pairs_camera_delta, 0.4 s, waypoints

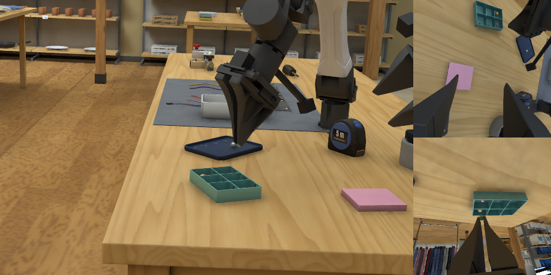R 57 1 1096, -49 86 -13, 64 25 -72, 6. L 266 -50 977, -58 66 47, -9 -63 77, 75. Camera 341, 5 -97 -25

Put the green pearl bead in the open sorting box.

R: position x=+4 y=+33 z=-71 rotation rx=-0.8 ry=-0.1 rz=+1.1 grip=-4
